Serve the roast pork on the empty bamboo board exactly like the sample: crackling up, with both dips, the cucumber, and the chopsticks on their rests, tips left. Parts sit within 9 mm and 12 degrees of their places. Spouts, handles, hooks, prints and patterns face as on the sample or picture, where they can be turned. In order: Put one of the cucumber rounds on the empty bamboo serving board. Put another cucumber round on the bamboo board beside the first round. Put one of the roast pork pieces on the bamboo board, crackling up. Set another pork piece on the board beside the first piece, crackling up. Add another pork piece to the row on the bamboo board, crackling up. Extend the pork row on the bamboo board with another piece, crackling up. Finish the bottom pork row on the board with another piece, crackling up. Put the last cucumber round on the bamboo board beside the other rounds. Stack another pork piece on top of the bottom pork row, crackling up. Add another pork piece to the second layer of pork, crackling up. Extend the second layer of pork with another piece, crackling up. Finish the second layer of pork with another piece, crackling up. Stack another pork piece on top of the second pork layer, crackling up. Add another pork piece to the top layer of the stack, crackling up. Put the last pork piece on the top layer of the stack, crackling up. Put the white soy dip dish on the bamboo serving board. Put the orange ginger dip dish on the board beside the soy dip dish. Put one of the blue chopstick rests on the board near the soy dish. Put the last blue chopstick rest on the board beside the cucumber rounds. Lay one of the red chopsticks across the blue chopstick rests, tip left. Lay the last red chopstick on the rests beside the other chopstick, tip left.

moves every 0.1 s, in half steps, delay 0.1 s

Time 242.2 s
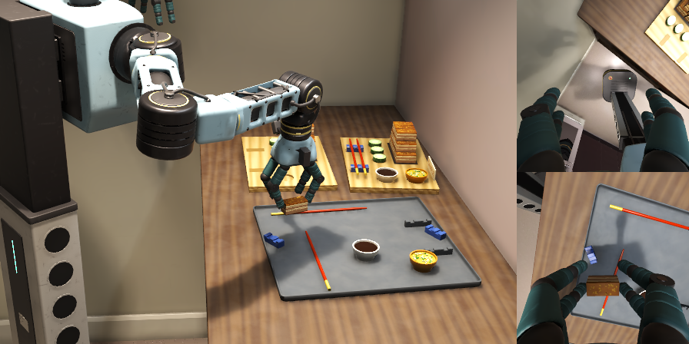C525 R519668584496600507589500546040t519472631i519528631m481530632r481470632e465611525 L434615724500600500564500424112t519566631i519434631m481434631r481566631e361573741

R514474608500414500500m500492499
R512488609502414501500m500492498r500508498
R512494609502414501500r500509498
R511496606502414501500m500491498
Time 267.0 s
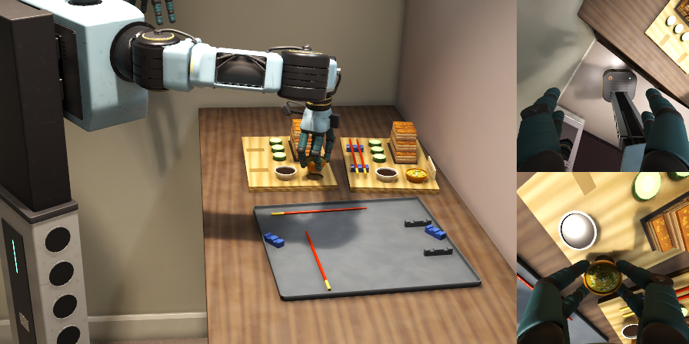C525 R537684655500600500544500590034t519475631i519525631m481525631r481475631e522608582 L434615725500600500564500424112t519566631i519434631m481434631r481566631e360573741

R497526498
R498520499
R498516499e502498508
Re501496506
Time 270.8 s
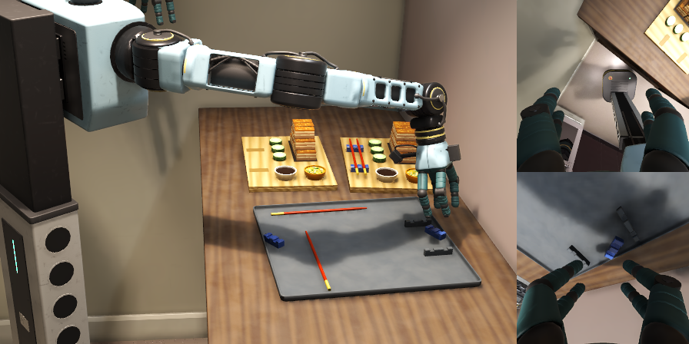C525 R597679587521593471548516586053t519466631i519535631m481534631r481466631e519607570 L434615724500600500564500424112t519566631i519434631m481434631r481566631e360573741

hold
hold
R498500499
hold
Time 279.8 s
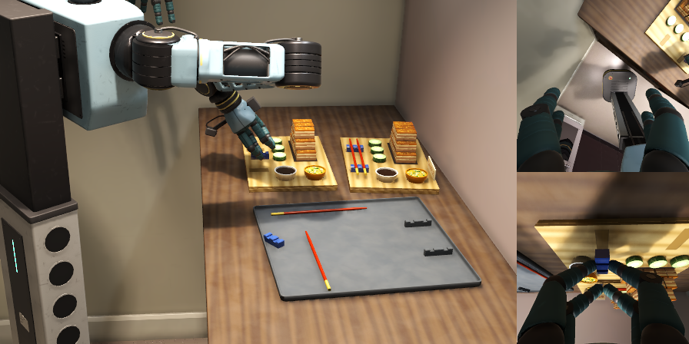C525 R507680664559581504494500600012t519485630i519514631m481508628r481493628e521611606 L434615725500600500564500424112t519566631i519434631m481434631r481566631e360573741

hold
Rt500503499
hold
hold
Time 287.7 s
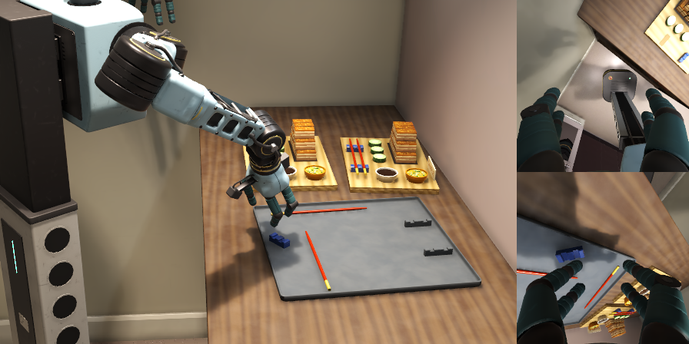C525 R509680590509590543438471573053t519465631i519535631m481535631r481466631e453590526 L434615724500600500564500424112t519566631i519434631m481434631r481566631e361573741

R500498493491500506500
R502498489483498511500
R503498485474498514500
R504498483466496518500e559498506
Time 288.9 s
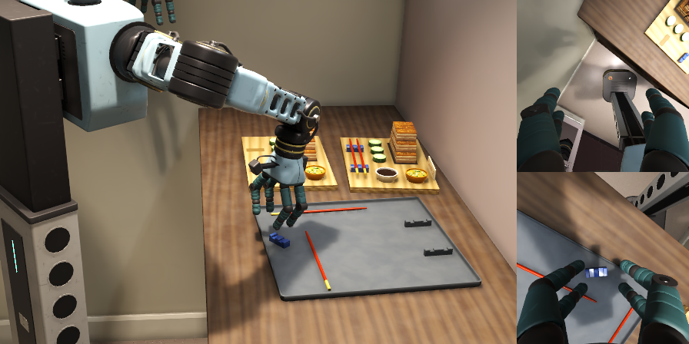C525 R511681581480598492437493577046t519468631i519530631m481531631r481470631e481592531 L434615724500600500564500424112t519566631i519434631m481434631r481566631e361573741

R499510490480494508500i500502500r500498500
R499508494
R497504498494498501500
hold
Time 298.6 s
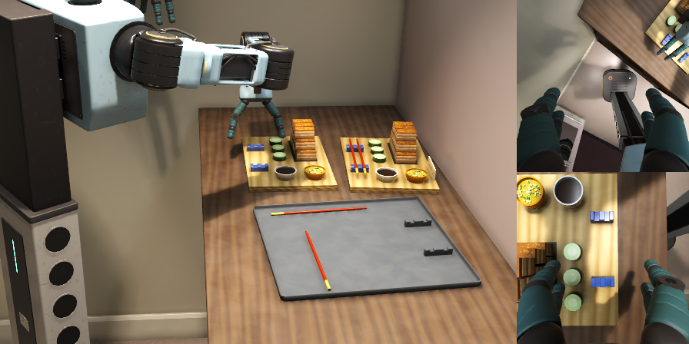C525 R502681690503594466400500493112t519434631i519565631m481566631r481434631e508620633 L434615725500600500564500424112t519566631i519434631m481434631r481566631e360573741

R499496497t500512500i500488500m500489500r500512500
R499494497i500488500m500488500
R501484496t500511500i500489500r500512500
R502468494502502501500t500511499i500490499m500490499r500510499
R508454481503510499500t500511497i500489499m500490499r500511499e521466480
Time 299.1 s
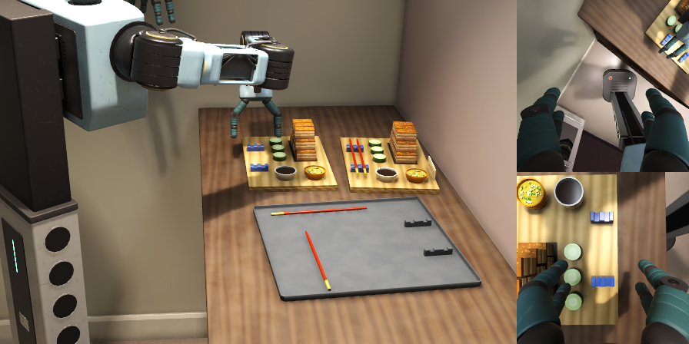C525 R502680690503594466400500493093t519446631i519555631m481555632r481445631e508619633 L434615725500600500564500424112t519566631i519434631m481434631r481566631e360573741

R517446463504520501500t500512493i500489496m500489497r500511495e534458460
R530450433507536500500t500516485i500488489m500488490r500513488e550462425
R544460405512552501500t500515483i500483482m500485484r500517482e558480387
R557476379516566498500t500512486i500485484m500485483r500514484e558488351
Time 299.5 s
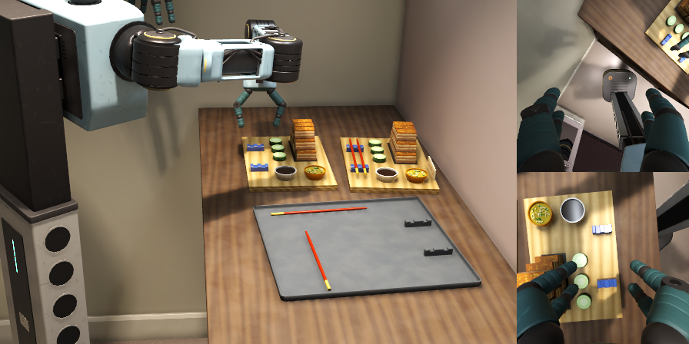C525 R504672685499595468400500504065t519461624i519542628m481543629r481458627e514613626 L434615725500600500565500424112t519566631i519434631m481434631r481566631e360573741

R562488364517574497500t500508491i500489488m500488487r500511488
R565500356516578494500t500509496i500491492m500491491r500509493
R563510355514580493500t500510498i500492495m500491495r500508496
R563524355514580490500t500511499i500491497m500491497r500510498
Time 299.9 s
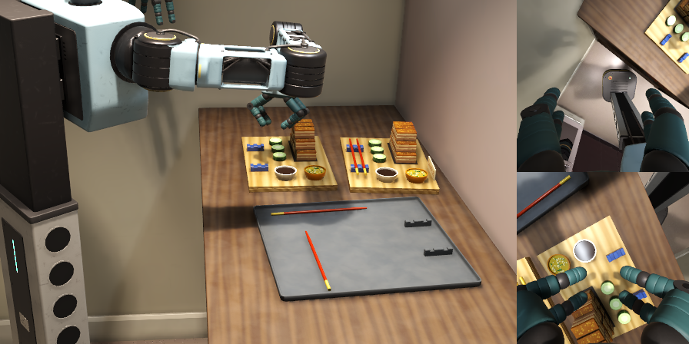C525 R515669663491598481411500545035t519475610i519527612m481527612r481474611e522612597 L434615725500600500565500424112t519566631i519434631m481434631r481566631e360573741

R563538355512580489500t500505500i500491499m500490499r500507499
R564552357509580487500t500504500i500495500m500494500r500505500
R562560361507578486500i500495500m500495500r500505500
R555560374506572484500t500502499i500499499m500498499r500502499
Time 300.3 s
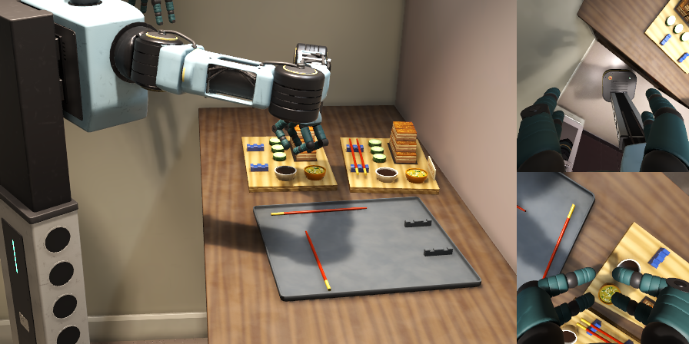C525 R526675638491599495443499582016t519485609i519517609m481517609r481482609e517612566 L434615724500600500565500424112t519566631i519434631m481434631r481566631e360573741

R545550393504560486500t500503498i500496497m500496497r500505497
R532536423502544489500t499500500i500498500m500498500r500502500
R519522453500526493500t500499501
R510510478m500500501
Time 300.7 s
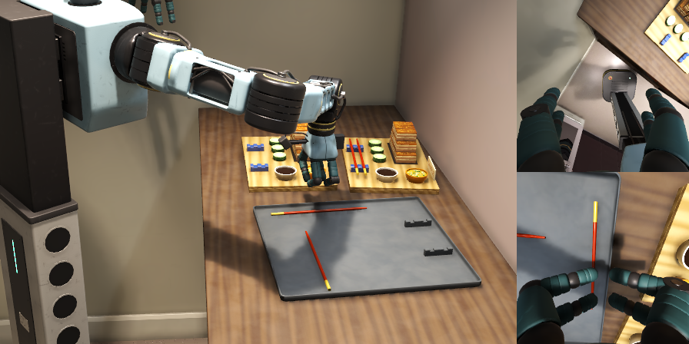C525 R535685618498600500479499598011t519487608i519514608m481514608r481486608e507610550 L434615724500600500565500424112t519566631i519434631m481434631r481566631e361573741

R503504492499504497500
hold
R497500498500500500500
hold
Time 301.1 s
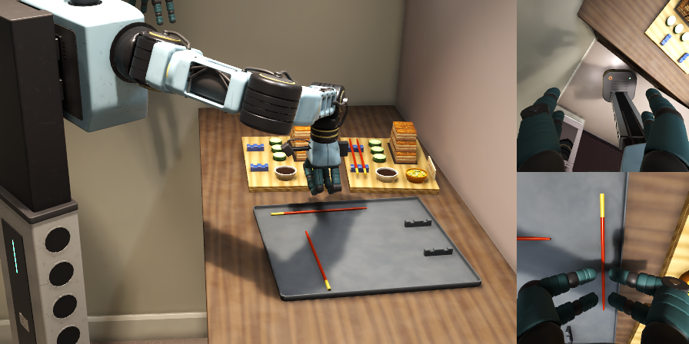C525 R537686615500600500484500599012t519486609i519514609m481514609r481486609e506610548 L434615725500600500565500424112t519566631i519434631m481434631r481566631e361573741

hold
R497506501
R497516501
R498530503
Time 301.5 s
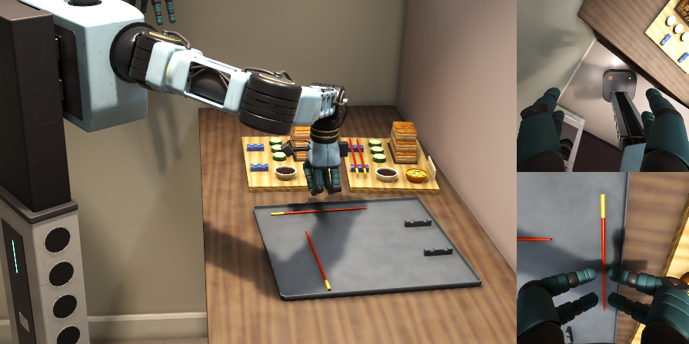C525 R537687615500600500484500599012t519486609i519514609m481514609r481486609e506610548 L434615724500600500564500424112t519566631i519434631m481434631r481566631e361573741

R498538503
R499540502
R497538501
R497532498
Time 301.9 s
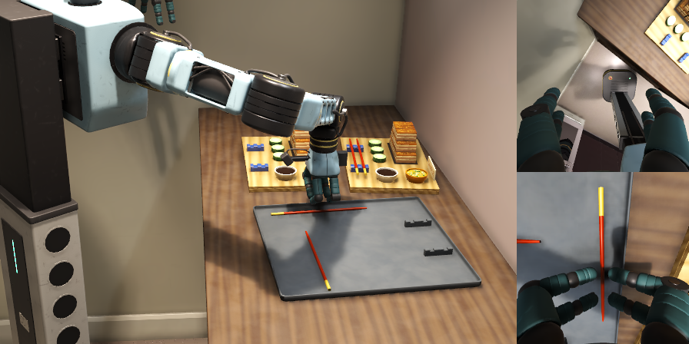C525 R537693616500600500484500599012t519486609i519514609m481514609r481486609e508612550 L434615724500600500564500424112t519566631i519434631m481434631r481566631e361573741

R497524498
R498514499
R498506499500500500500
R498502496
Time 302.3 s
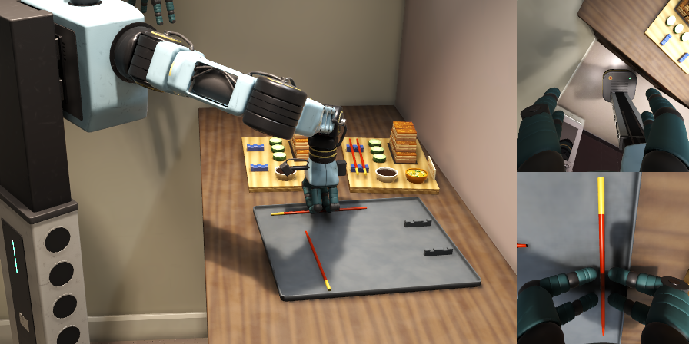C525 R537698615500600500484500599012t519486609i519514609m481514609r481486609e508613551 L434615724500600500564500424112t519566631i519434631m481434631r481566631e361573741

R499500490
R502500479
R503498471
R502498472
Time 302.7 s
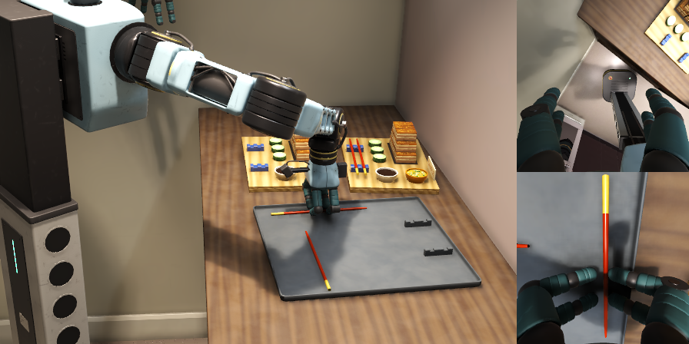C525 R537699614500600500484500599012t519486609i519514609m481514609r481486609e508613550 L434615724500600500565500424112t519566631i519434631m481434631r481566631e361573741

R502498479
R501496488
R501492496
R498482499
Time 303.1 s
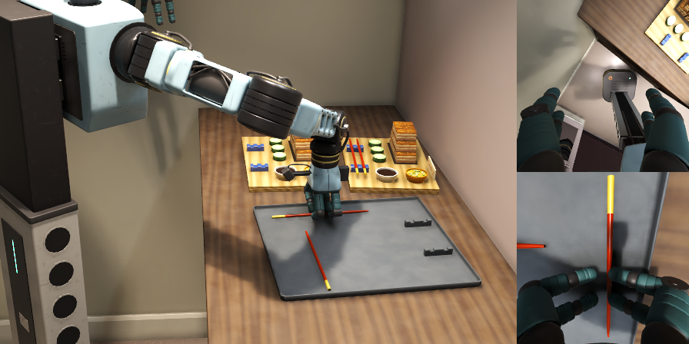C525 R538698610499600500484500599012t519486609i519514609m481514609r481486609e506611548 L434615724500600500565500424112t519566631i519434631m481434631r481566631e361573741

R497472501
R498460499
R498454499
R498456499
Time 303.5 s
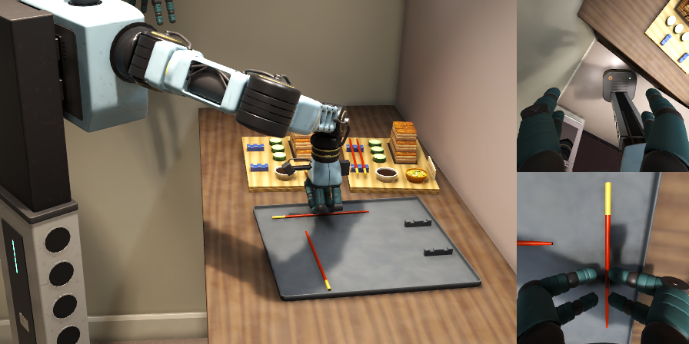C525 R538694610500600500484500599012t519486609i519514609m481514609r481486609e505610547 L434615724500600500564500424112t519566631i519434631m481434631r481566631e361573741

R497462501
R498472499
R500480500
R498490499
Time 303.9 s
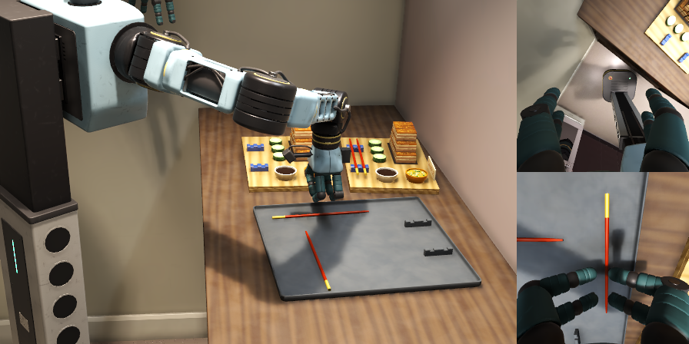C525 R538687610500600500484500599012t519486609i519514609m481514609r481486609e504609545 L434615724500600500565500424112t519566631i519434631m481434631r481566631e361573741

hold
hold
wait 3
R496498502
hold
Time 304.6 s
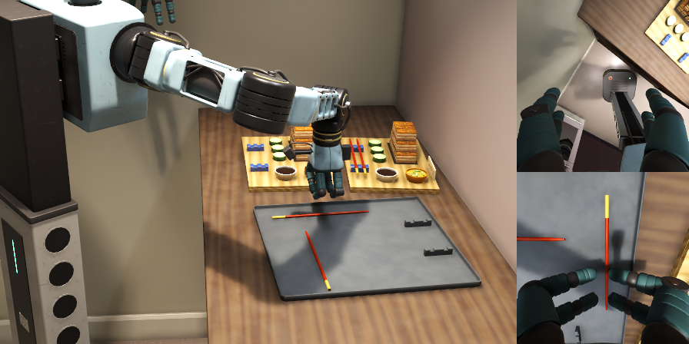C525 R538686610499600500484500599012t519486609i519514609m481514609r481486609e503608545 L434615724500600500564500424112t519566631i519434631m481434631r481566631e361573741

hold
hold
R496510502t500499500i500502500m500501500r500498500
R493520503
R492534504i500501500
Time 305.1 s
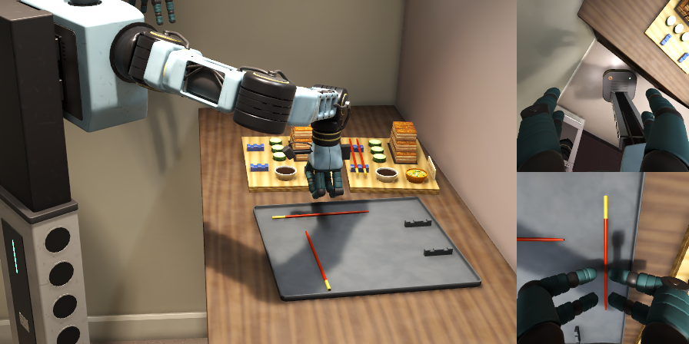C525 R537686610500600500484500599012t519486609i519514609m481514609r481486609e504609545 L434615724500600500565500424112t519566631i519434631m481434631r481566631e361573741

R489542505m500501500
R489548505
R493544503499500497500
R496538499
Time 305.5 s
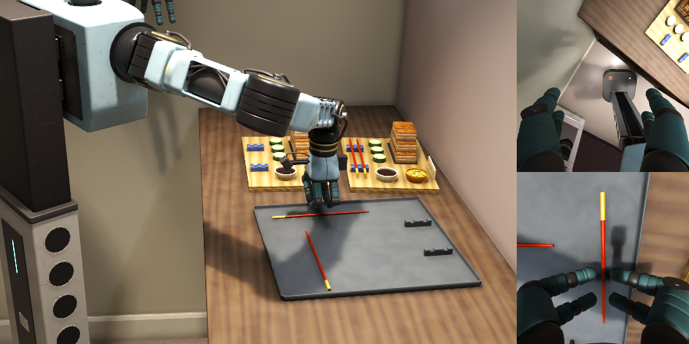C525 R536694611499600500484500599014t519485609i519515609m481515609r481484609e505610547 L434615724500600500564500424112t519566631i519434631m481434631r481566631e361573741

R497528501
R498516499
R498508499
hold
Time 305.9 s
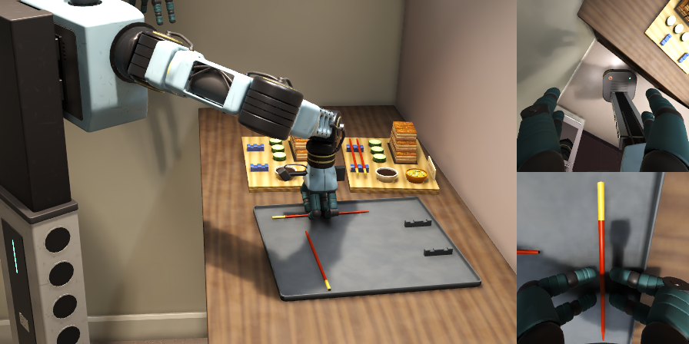C525 R536699611500600500484501599014t519485609i519515609m481515609r481484609e506612549 L434615724500600500564500424112t519566631i519434631m481434631r481566631e361573741

hold
hold
R498500499t500505500i500495500m500495500r500505500
R498498499
R498496499
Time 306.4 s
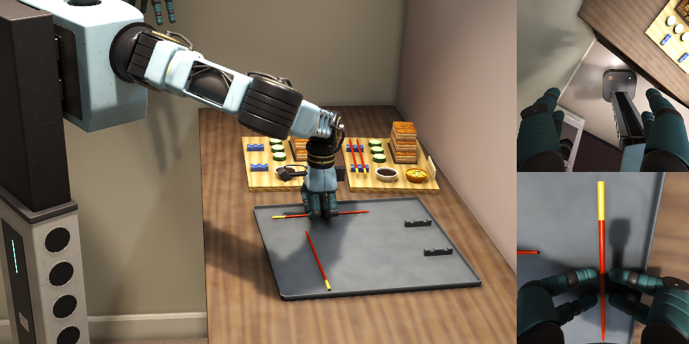C525 R536699611500600500484500599010t519487609i519513609m481513609r481486609e506612549 L434615724500600500564500424112t519566631i519434631m481434631r481566631e361573741

Rt500505500i500495500m500495500r500505500
Rt500505500i500495500m500495500r500505500
Rr500505500
Rt500500501i500496500m500495500r500505500
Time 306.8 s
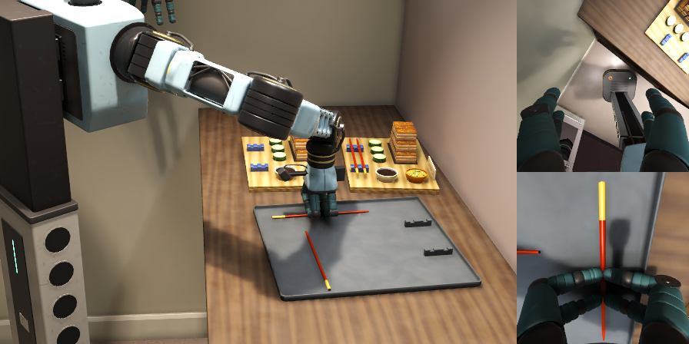C525 R536699611500600500484500599000t519493609i519508609m481508609r481492609e506612548 L434615724500600500564500424112t519566631i519434631m481434631r481566631e361573741

Rt500502498i500497497m500497497r500503497
Rr500502497
Rm500498497
Ri500497498r500502498
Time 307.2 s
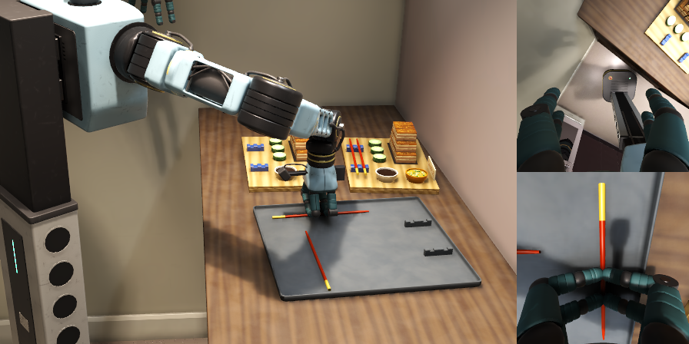C525 R536699611500600500484500599000t519493608i519507608m481507608r481493608e506612548 L434615724500600500565500424112t519566631i519434631m481434631r481566631e361573741

Rm500497498r500503498
Rt500503498i500496497m500496497
hold
Ri500495496m500495496r500504496
hold
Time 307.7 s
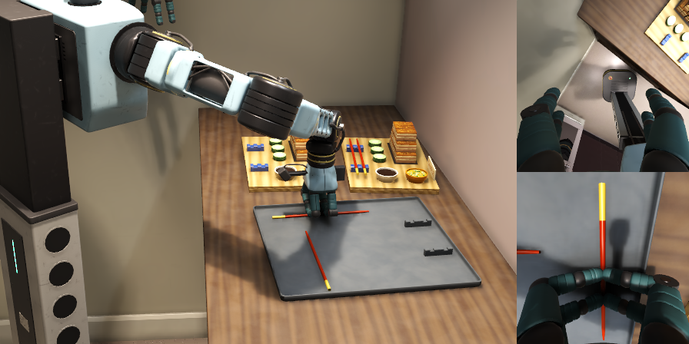C525 R536699611500600500484500599000t519494608i519507608m481507608r481494608e506612548 L434615724500600500564500424112t519566631i519434631m481434631r481566631e361573741

R500496500t500504497i500494495m500494495r500506496
R500492500
R498482499t500505496i500492494m500492494r500507495
R497476501
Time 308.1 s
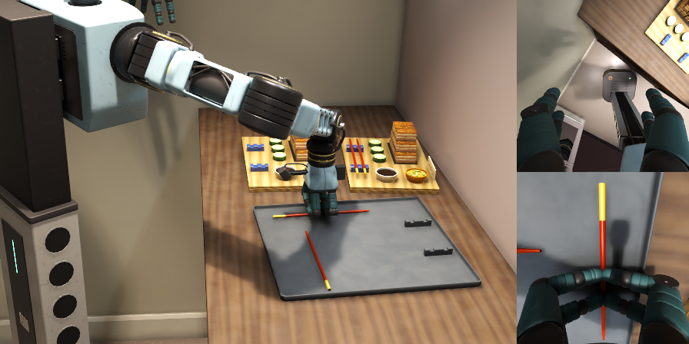C525 R536698611500600500484500599000t519494608i519507608m481507608r481494608e506612548 L434615724500600500564500424112t519566631i519434631m481434631r481566631e361573741

R497470501
R498470499t500506495i500491493m500491493r500508494
R498472499i500490492m500490492r500509493
R498478499
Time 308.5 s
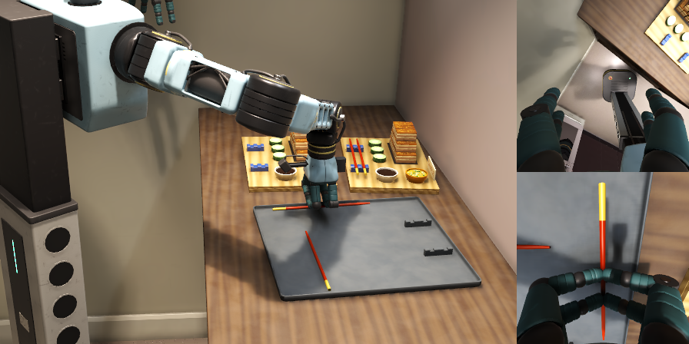C525 R536693611501600500484500599000t519494608i519507608m481507608r481494608e505611547 L434615724500600500564500424112t519566631i519434631m481434631r481566631e361573741

R498486499t500507494i500489491m500489491r500510492
hold
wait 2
R497496501
R497490501
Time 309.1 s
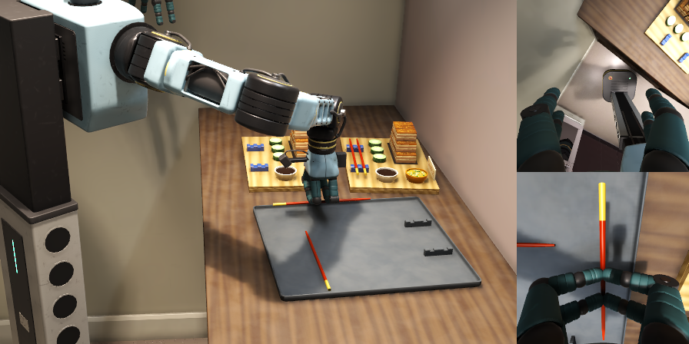C525 R536691611500600500484500599000t519494608i519507608m481507608r481494608e505610546 L434615724500600500564500424112t519566631i519434631m481434631r481566631e361573741

R497476501500498500500
R495460504500496500500
R489440519500486500500
R480428537500476500500
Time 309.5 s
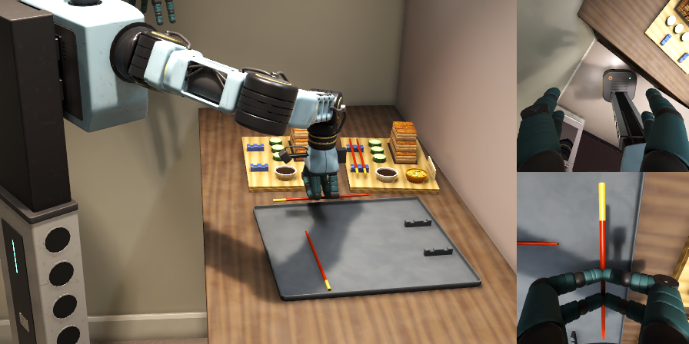C525 R536688612500600500483500599000t519494608i519507608m481507608r481494608e504609546 L434615724500600500564500424112t519566631i519434631m481434631r481566631e361573741

R468426565500458500500
R456432588500444500500e541504547
R447450609501430503500
R442468620499422502500
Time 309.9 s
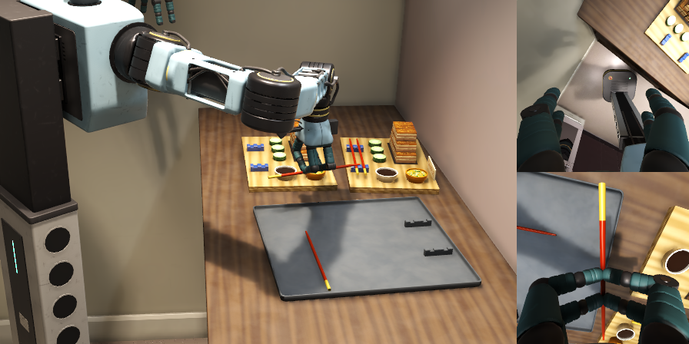C525 R531675622501600500461500592000t519494608i519507608m481507608r481494608e507609550 L434615724500600500565500424112t519566631i519434631m481434631r481566631e361573741

R438486625500418500500
R437500627502418501500
R437518627502418501500
R437534627502418501500e530528628
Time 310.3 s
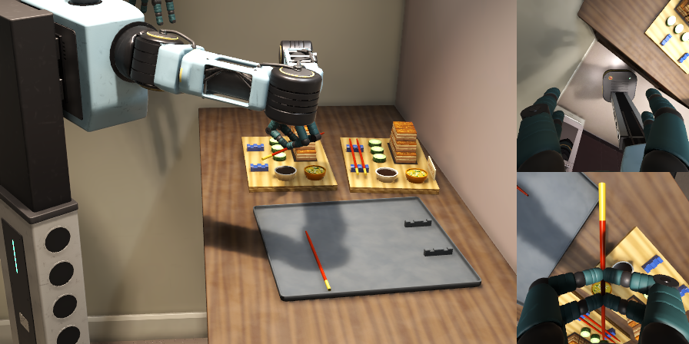C525 R521671644500600499422501563000t519494608i519507608m481507608r481494608e518612568 L434615725500600500564500424112t519566631i519434631m481434631r481566631e361573741

R440548623502420501500e518526628
R442556615503424499500e506526624
R450554597503436499500
R462546575503450499500
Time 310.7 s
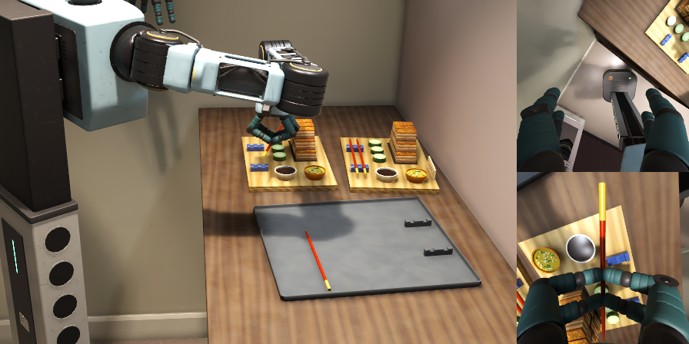C525 R510679666499600499402500518000t519494608i519507608m481507608r481494608e522617591 L434615725500600500564500424112t519566631i519434631m481434631r481566631e361573741

R475530548503468499500
R486518524503482499500
R494508508
hold
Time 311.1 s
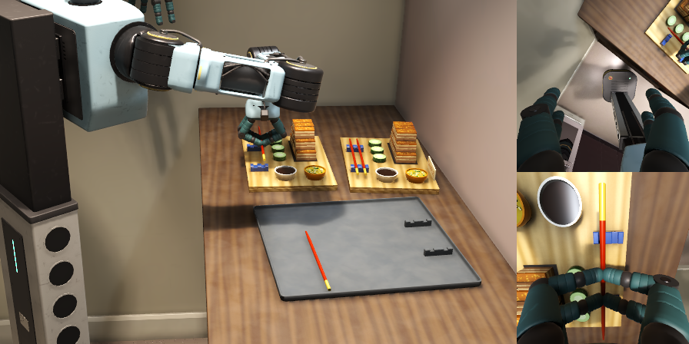C525 R505685677500600499400500493000t519494608i519507608m481507608r481494608e520621603 L434615725500600500564500424112t519566631i519434631m481434631r481566631e360573741

hold
hold
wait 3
R501500496
hold
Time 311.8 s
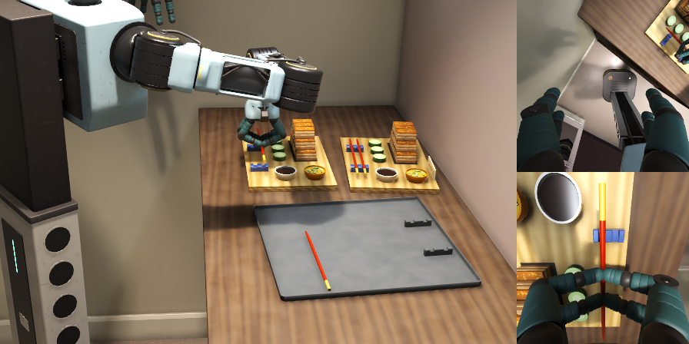C525 R505686677500600500400500492000t519494608i519507608m481507608r481494608e520621603 L434615725500600500565500424112t519566631i519434631m481434631r481566631e360573741

hold
hold
R499510497
R499522497
R499534497
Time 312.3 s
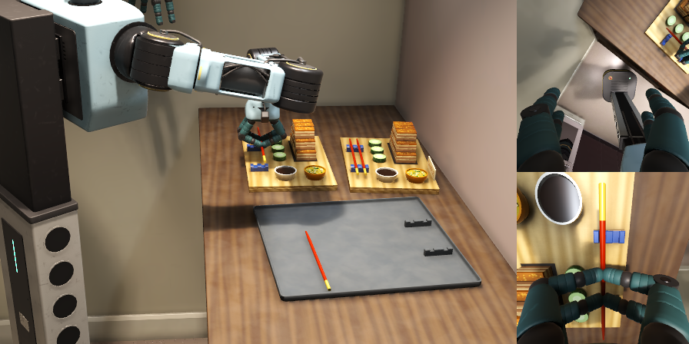C525 R505686677500600500400500492000t519494608i519507608m481507608r481494608e520621603 L434615725500600500564500424112t519566631i519434631m481434631r481566631e360573741

R498536499
R498528499
R498516499t500505496i500492494m500491493r500507495
R498506499t500502499i500497498m500497498r500503498
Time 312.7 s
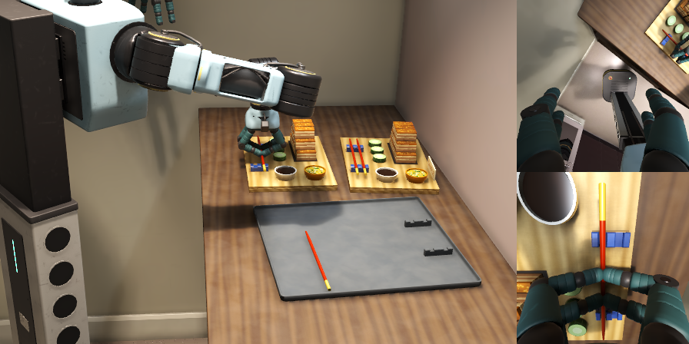C525 R505692677500600500400500492000t519494608i519507608m481507608r481494608e520624603 L434615725500600500564500424112t519566631i519434631m481434631r481566631e360573741

Rt500499500i500501500m500501500r500499500
R499500497t500497500i500503500m500504500r500497500
Rt500495500i500505500m500505500r500495500
hold
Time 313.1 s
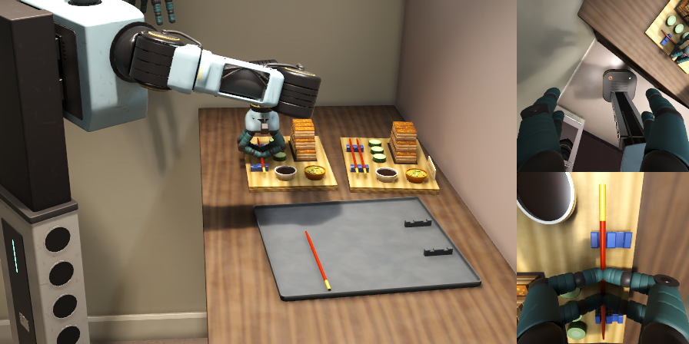C525 R505693677500600500400500492000t519493608i519508608m481508608r481493608e519624603 L434615725500600500564500424112t519566631i519434631m481434631r481566631e360573741

Rt500497501i500503501m500503501r500496501
Rt500498501
Ri500501501
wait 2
R498496499
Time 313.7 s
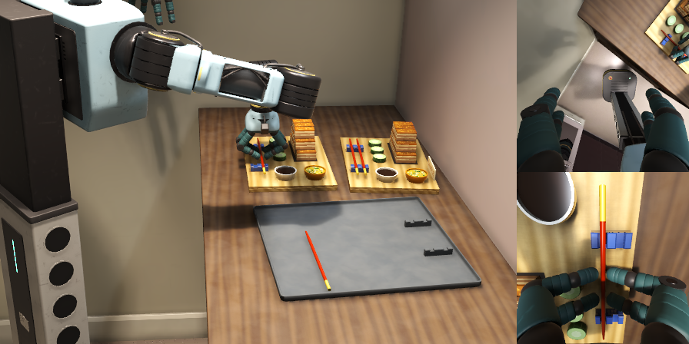C525 R505693677500600500400500492008t519488609i519512609m481512609r481488609e520624603 L434615725500600500565500424112t519566631i519434631m481434631r481566631e360573741

R498490499
R499478497
R501468491t500497500i500503500m500503500r500497500
R505460474
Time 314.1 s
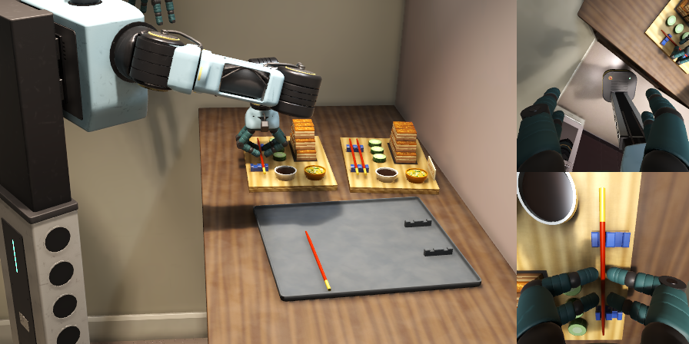C525 R505691677500600500400500492008t519488609i519512609m481512609r481488609e520623603 L434615725500600500564500424112t519566631i519434631m481434631r481566631e360573741

R511462455
R517472425
R523484397499498502500
R528492375
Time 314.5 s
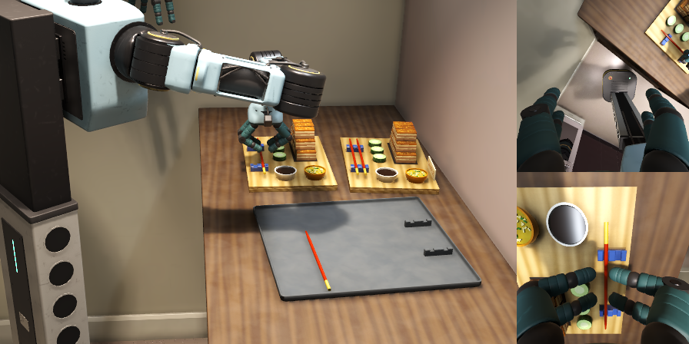C525 R507685668500600500400500492014t519485609i519515609m481515609r481485609e521620595 L434615725500600500564500424112t519566631i519434631m481434631r481566631e360573741

R532498362e483472366
R533500356500498500500
R532500355
R532500355497496501500
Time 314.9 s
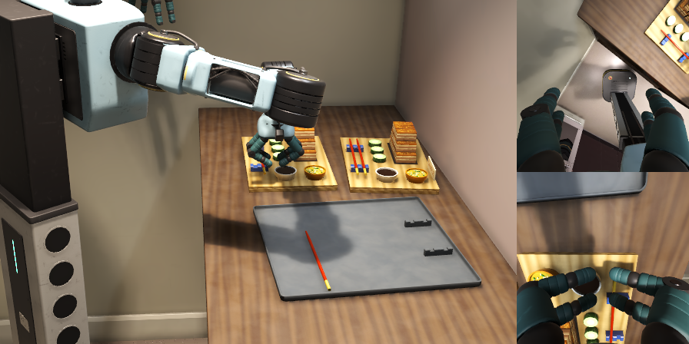C525 R513685644500600501400500491014t519485609i519515609m481515609r481485609e519616571 L434615724500600500565500424112t519566631i519434631m481434631r481566631e360573741

R532500355
R534500355
R534500355498498499500
R532500355
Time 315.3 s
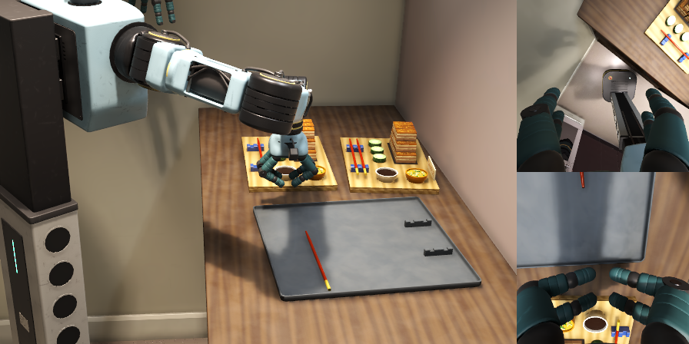C525 R519685618500600501401500489014t519485609i519515609m481515609r481485609e506610548 L434615724500600500565500424112t519566631i519434631m481434631r481566631e361573741

R532500355498498499500
R530500357497498501500e407466438
R532502358497496501500
R532508362
